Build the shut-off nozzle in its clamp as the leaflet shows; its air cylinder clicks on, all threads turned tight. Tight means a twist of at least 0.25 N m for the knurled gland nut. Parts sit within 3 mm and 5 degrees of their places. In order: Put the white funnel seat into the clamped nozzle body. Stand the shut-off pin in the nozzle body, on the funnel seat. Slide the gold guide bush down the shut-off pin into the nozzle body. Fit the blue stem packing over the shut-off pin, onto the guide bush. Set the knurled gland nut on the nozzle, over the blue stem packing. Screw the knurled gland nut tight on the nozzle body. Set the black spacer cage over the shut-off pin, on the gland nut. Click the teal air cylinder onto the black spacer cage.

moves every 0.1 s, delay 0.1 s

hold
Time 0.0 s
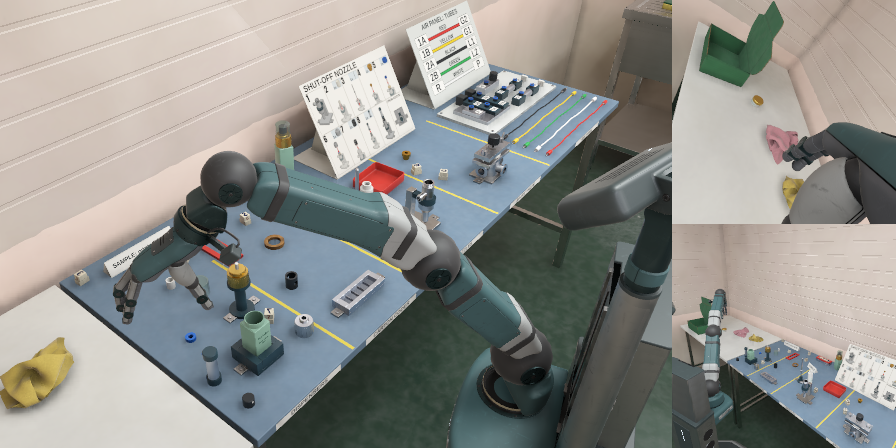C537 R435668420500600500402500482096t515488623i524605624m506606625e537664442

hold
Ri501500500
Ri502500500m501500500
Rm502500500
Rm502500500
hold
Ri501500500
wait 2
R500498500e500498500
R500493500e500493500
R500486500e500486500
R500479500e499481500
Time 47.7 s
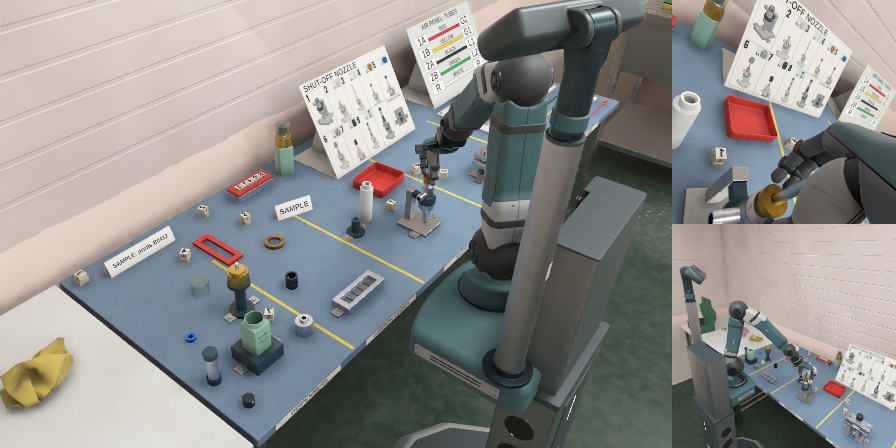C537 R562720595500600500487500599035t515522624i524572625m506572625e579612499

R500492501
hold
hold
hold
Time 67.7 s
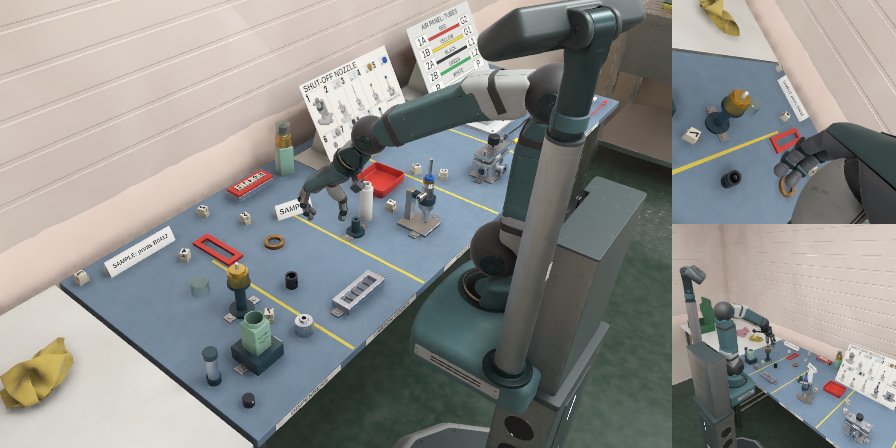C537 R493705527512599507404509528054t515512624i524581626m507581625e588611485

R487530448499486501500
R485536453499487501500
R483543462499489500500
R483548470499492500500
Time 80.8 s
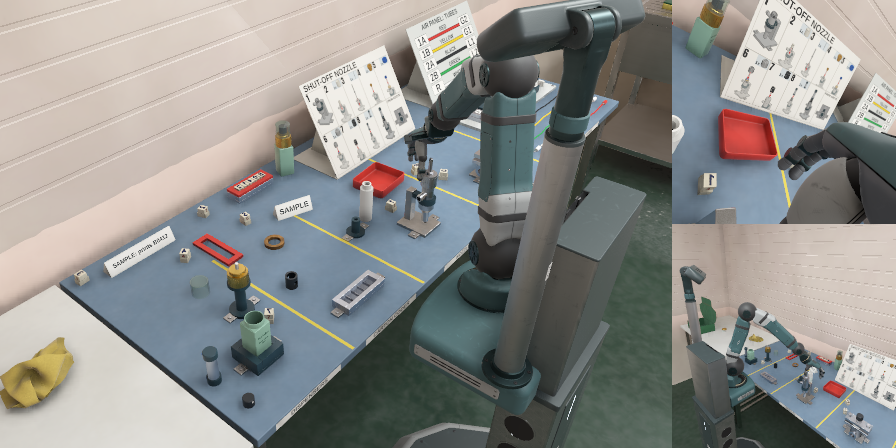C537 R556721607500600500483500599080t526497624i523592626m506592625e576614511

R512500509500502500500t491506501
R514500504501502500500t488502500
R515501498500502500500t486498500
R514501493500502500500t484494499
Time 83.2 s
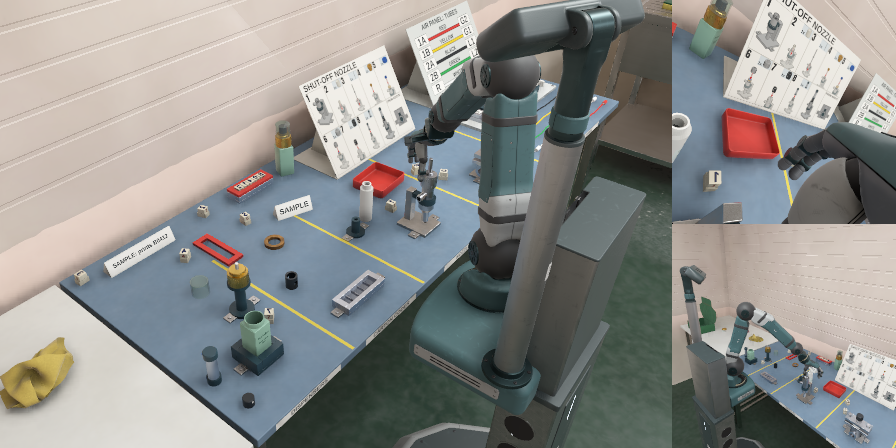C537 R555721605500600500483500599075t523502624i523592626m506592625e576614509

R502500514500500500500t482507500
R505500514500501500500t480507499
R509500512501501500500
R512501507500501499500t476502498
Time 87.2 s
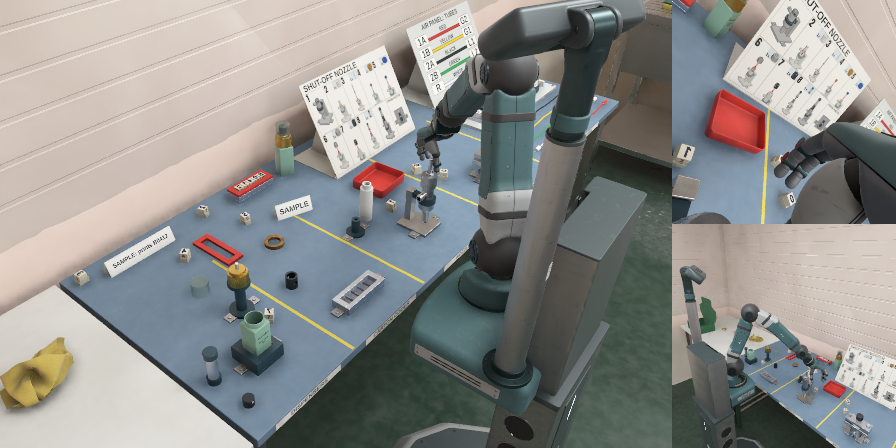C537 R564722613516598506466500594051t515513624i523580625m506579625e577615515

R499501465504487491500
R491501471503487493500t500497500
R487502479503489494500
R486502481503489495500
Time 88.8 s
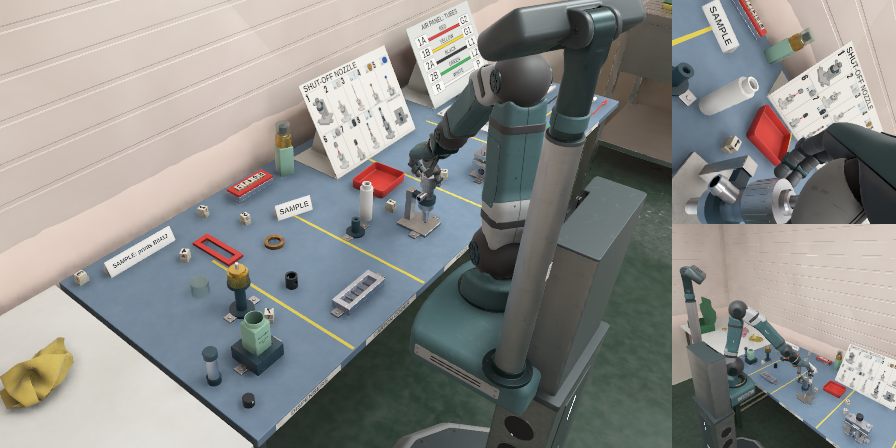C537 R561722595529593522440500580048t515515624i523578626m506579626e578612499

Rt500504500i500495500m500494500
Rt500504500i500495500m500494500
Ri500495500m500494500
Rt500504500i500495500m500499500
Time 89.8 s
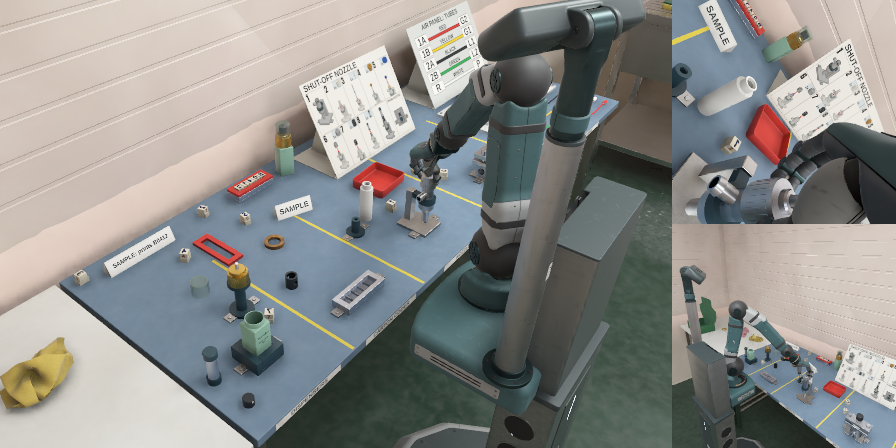C537 R561722595529593521441500581033t515522624i524571625m506570625e578612499

R501498502494514510500t505536487i498482495
R502498502495515510500
R502498502496515510500
R503498502496515510500t509537487
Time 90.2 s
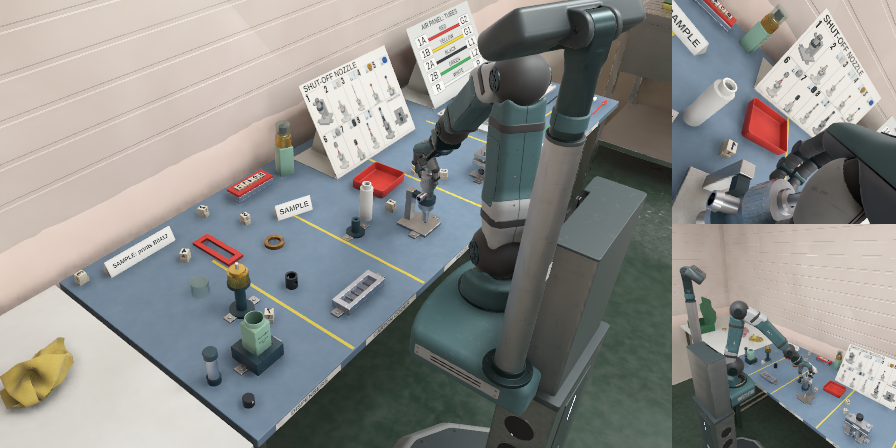C537 R561722595517598508460500592033t511521624i525569625m506570625e578612501

R503498502496515509500
R503499501497515509500
R503499501498515510500t511537487
R503499501498515510500
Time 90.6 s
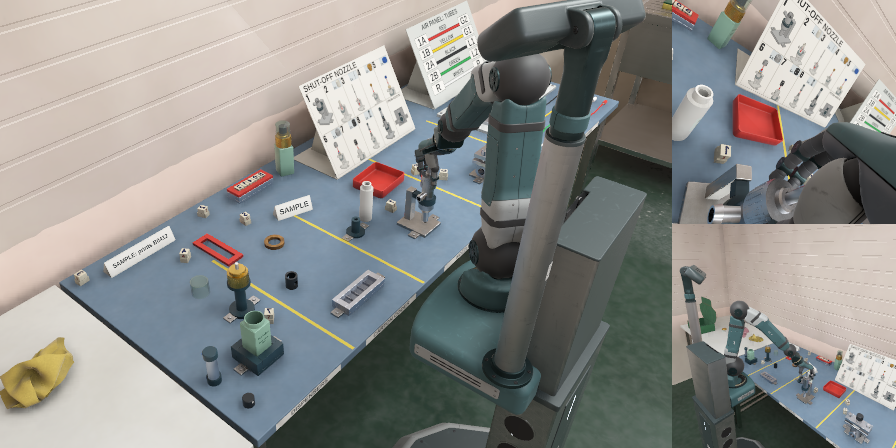C537 R561722595504600501479500598032t510522624i525569625m506570625e578612501

R503499500498515510500t513537487m500482494
R503499500499512508500
hold
Rt515537486
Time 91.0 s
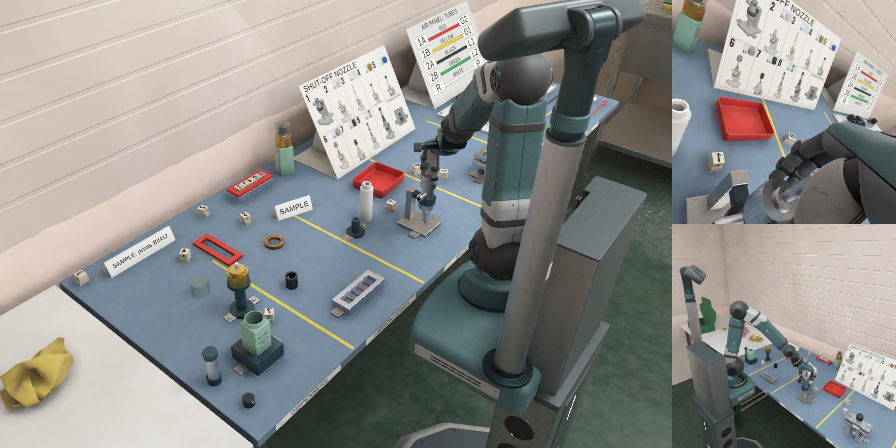C537 R561722595493600500497500600032t509522624i525568625m507570625e578612501

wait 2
Rt509520496i498491498m499490497
Rt499500500i500499500m500499500
Rt500498500i500502500m500502500
Rt500496500i500504500m500504500
Rt503491500i500510500m500510500
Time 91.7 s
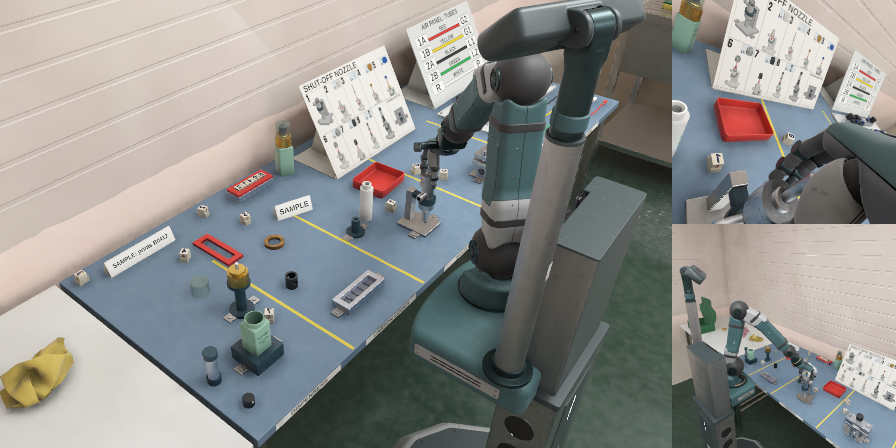C537 R561722595492600500497500600036t508519624i525569626m507571625e578612501

Rt505491500i499511500m500510500
Rt505496500i499507500m499505500
Ri499502500
R500495500t502502500
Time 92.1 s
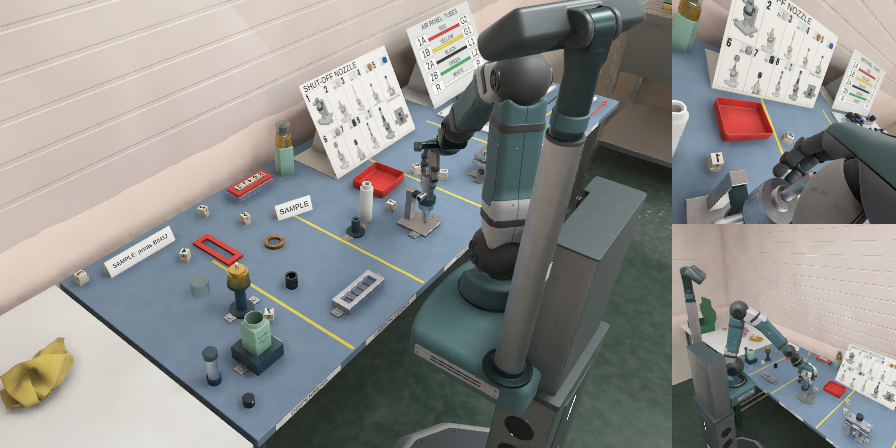C537 R562722595492600500498500600054t513511624i525580626m507581626e578612501

R500485500500498499500
R499470500500496497500
R499456500500493495500
R492452495501491495500
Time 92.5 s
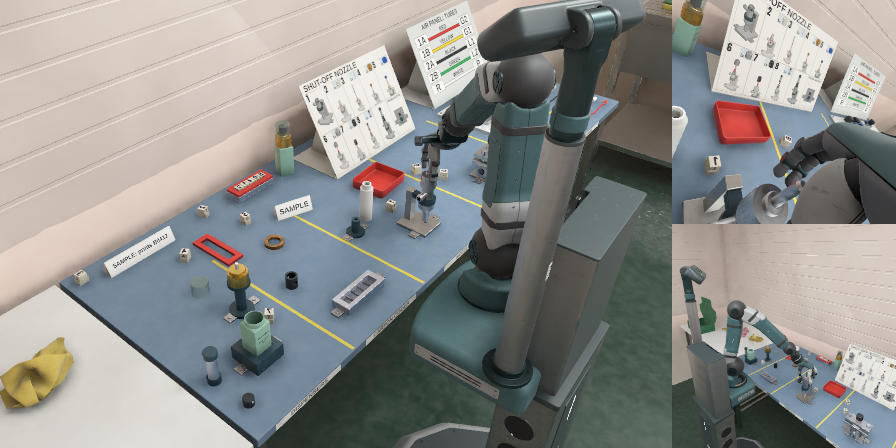C537 R562716595494600500495500600052t515513624i524580626m506580625e579611496

R480459486501488496500
R467474478500486497500
R457488472500486499500
R452497469500485500500
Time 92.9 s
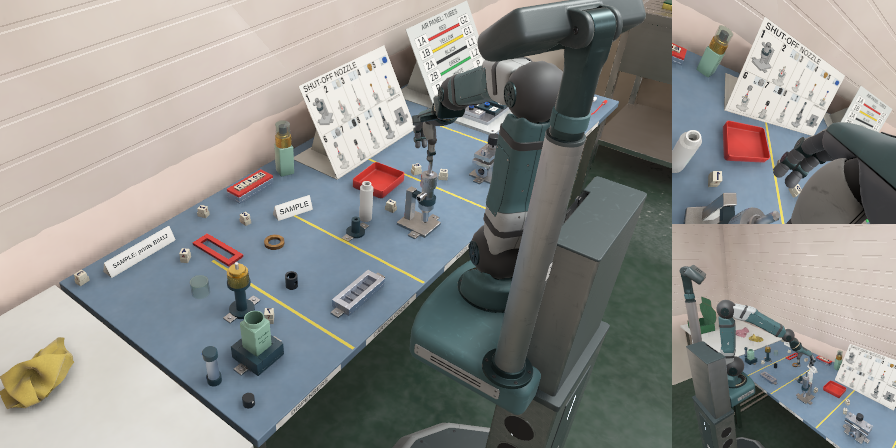C537 R555699590500600500479500598051t515513624i524580626m506580625e581611484

R450501467499484500500
R449503466499484500500
R448504466499484501500
R448505466500484501500
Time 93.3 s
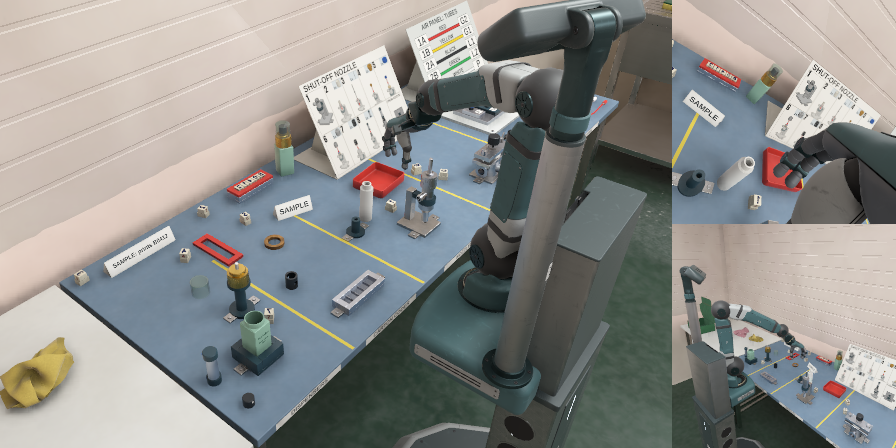C537 R536699578501600500458500591052t515513624i524580626m506580625e584611479

R448507465500484501500
R448509465499484501500
R449510465499484501500
R449513466499484501500
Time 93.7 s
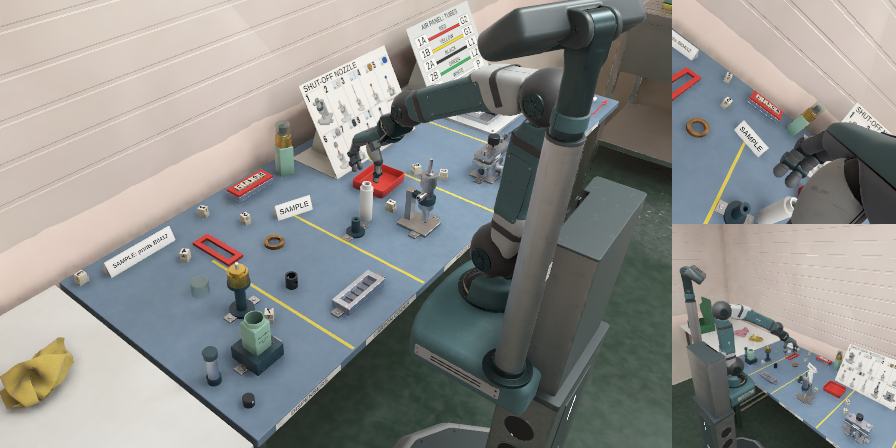C537 R516701565500600501438500579052t515513624i524580626m506580625e585611481

R450516466500484501500
R451520466500485501500
R452523466499486501500
R454528468499488501500
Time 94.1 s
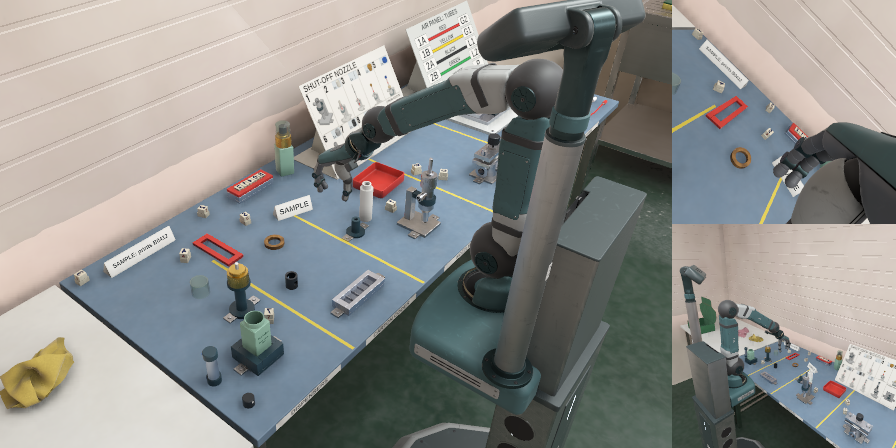C537 R496707553501600501422500563051t515513624i524580626m506580625e580611488

R458534470499489501500
R464540473500490501500
R469547477500492501500
R477552483499495500500
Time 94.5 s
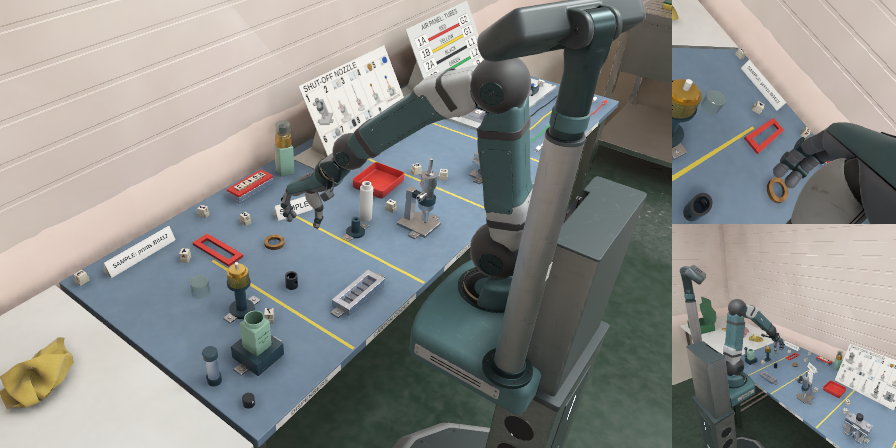C537 R481718543500600500414500551051t515513624i524580626m506580625e566612496

R485555489499497500500
R493550493500498501500
R497538496
R500523498
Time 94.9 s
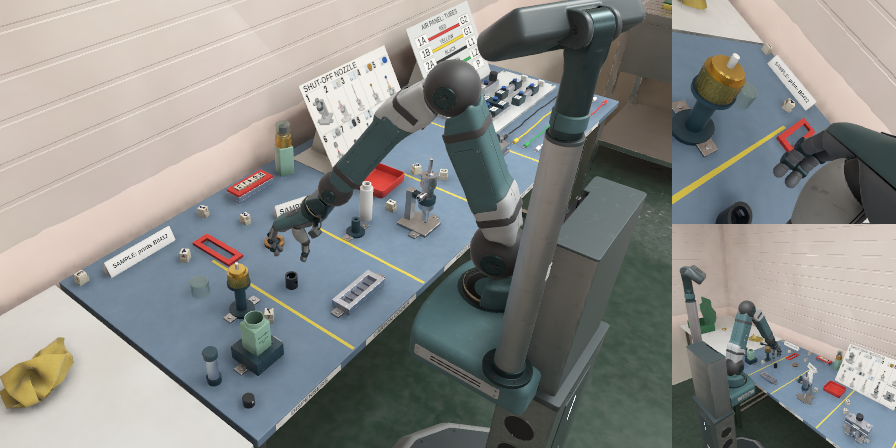C537 R473741537501600500410501544051t515513624i524580626m506580625e549618504

R500510499
hold
hold
hold
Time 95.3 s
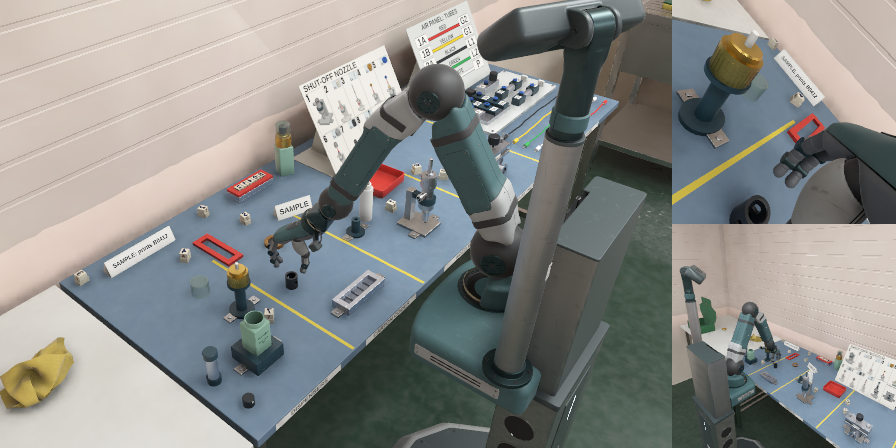C537 R473747537500600500410500544051t515513624i524580626m506580625e544621506

R500510501t501502500i499498500m500499500
R500519501t501507499i499496499m500496499
R500523500t500502500i500499500m500498500
R500519500t500507500i500496500m500496500
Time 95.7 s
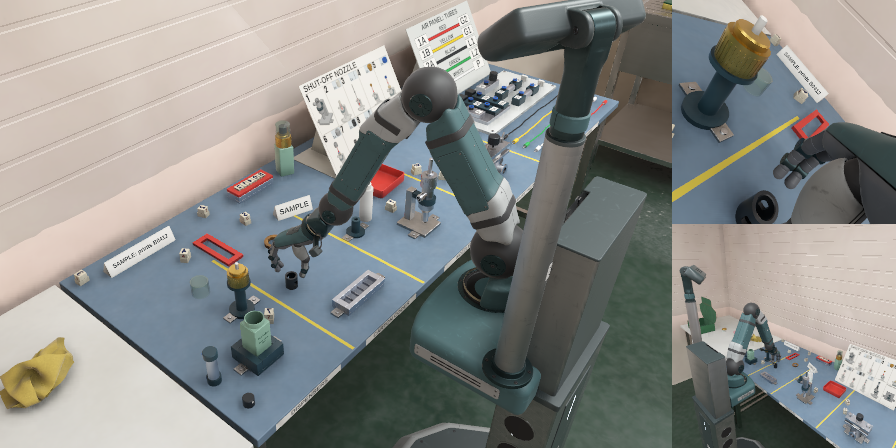C537 R473752537500600500410500544045t515517624i523577625m506578625e541623507

R501511500t500501500i500499500m500499500
Rt500507499i500496499m500497499
Rt500497500i500501500m500501500
hold
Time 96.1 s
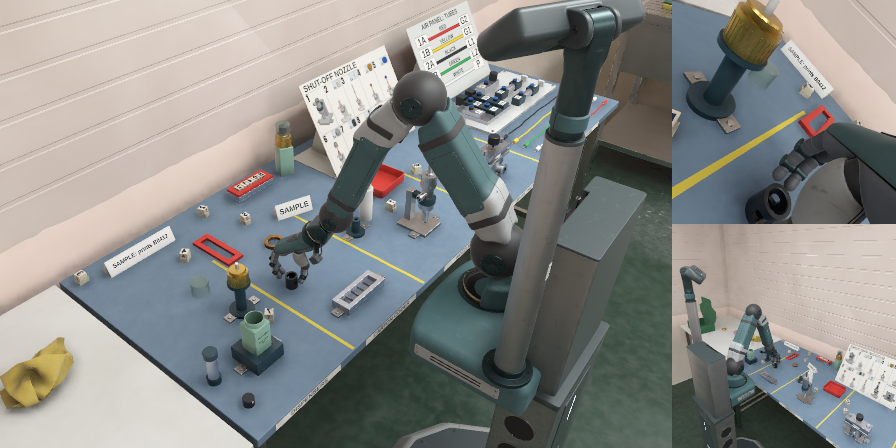C537 R473756537500600500410500544039t515521624i524574625m506575625e537625509

hold
hold
Rt500505500i500495500m500495500
Rt500505500
Ri500495500m500495500
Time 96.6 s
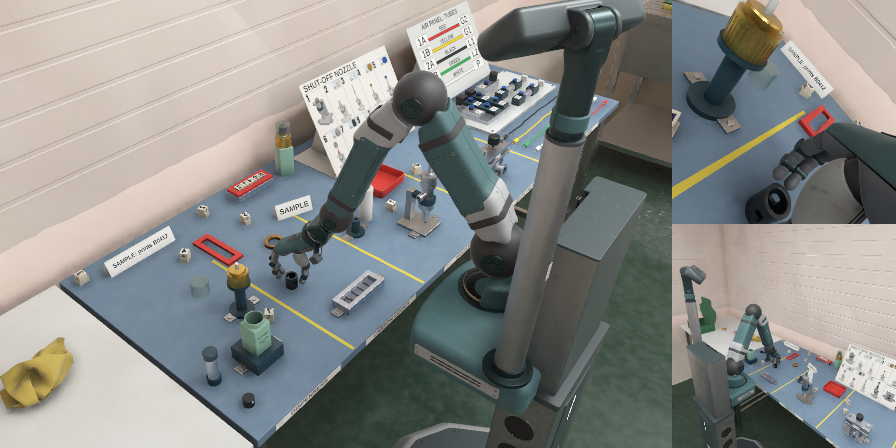C537 R473756537500600500410500544043t515518624i524576625m506576625e537625509

Rt500504500i500495500m500495500
Ri500495500m500495500
Rt500503500i500495500m500495500
Rt500503500i500495500m500495500
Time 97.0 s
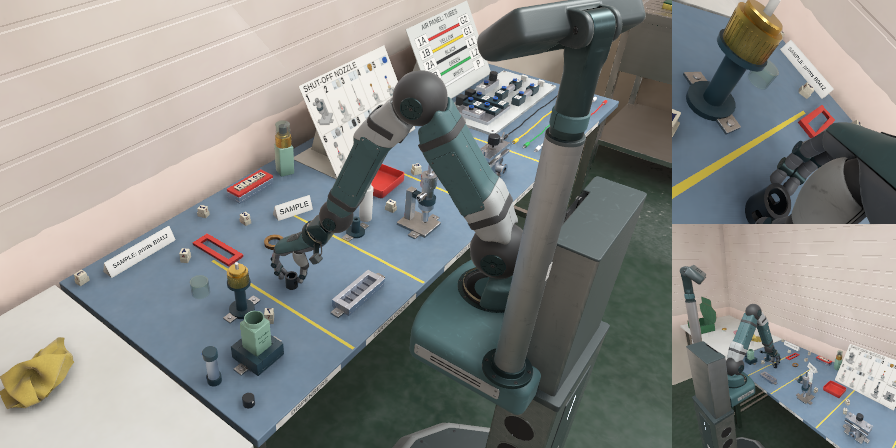C537 R473756537500600500410500544031t515523624i524569625m506569625e537625509

Rt500503500i500495500m500495500
Rt500499500i500499500m500495500
Rt499500500i500499500m501500500
Rt500506499i500497499m500499499
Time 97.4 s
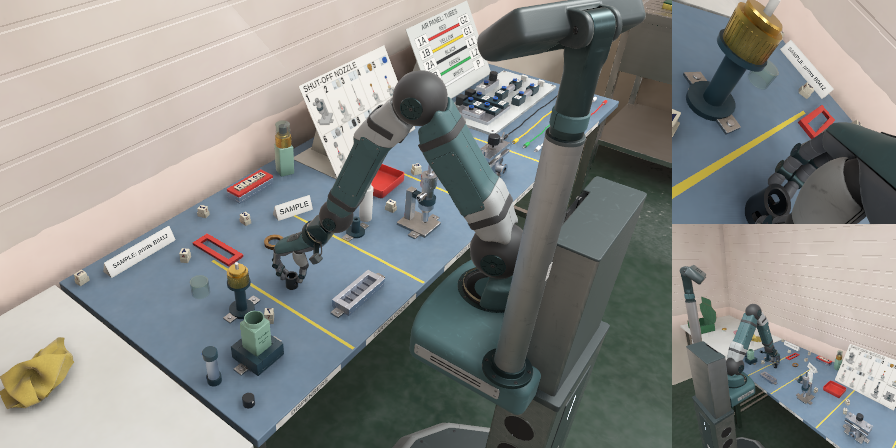C537 R473756537500600500410500544026t515524624i524565626m506564626e537625509

Rt501512498i499495499m500497499
Rt501511498m500496499
Ri499494498m500495498
R500495500
